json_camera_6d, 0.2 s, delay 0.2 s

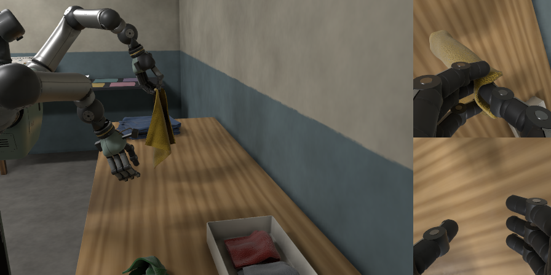R -238 100 1238, 44 77 47, -8 55 -83, 49, tips 0 -34 145, 23 33 147, 0 33 147, -23 33 146. L -199 -194 1524, 42 84 35, 87 -26 -42, 2, tips 0 6 143, 23 -2 144, 0 -13 147, -23 -4 145. Base. Camera 674, 0 -96 -29
{"right": {"position": [-0.238, 0.100, 1.238], "rotation": [0.894, -0.328, -0.305, -0.079, 0.553, -0.829], "gripper": 0.049, "thumb": [0.000, -0.034, 0.145], "index": [0.023, 0.033, 0.147], "middle": [0.000, 0.033, 0.147], "ring": [-0.023, 0.033, 0.146]}, "left": {"position": [-0.199, -0.194, 1.524], "rotation": [0.261, -0.484, 0.835, 0.870, -0.257, -0.421], "gripper": 0.002, "thumb": [0.000, 0.006, 0.143], "index": [0.023, -0.002, 0.144], "middle": [0.000, -0.013, 0.147], "ring": [-0.023, -0.004, 0.145]}, "base": [0.000, 0.000, 0.000]}

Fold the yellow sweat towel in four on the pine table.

{"right": {"position": [-0.238, 0.100, 1.238], "rotation": [0.894, -0.329, -0.304, -0.079, 0.552, -0.830], "gripper": 0.050, "thumb": [0.000, -0.035, 0.145], "index": [0.023, 0.033, 0.147], "middle": [0.000, 0.033, 0.147], "ring": [-0.023, 0.032, 0.146]}, "left": {"position": [-0.199, -0.194, 1.524], "rotation": [0.262, -0.484, 0.835, 0.869, -0.258, -0.422], "gripper": 0.000, "thumb": [0.000, -0.004, 0.138], "index": [0.023, -0.001, 0.144], "middle": [0.000, -0.002, 0.143], "ring": [-0.023, -0.001, 0.143]}, "base": [0.000, 0.000, 0.000]}
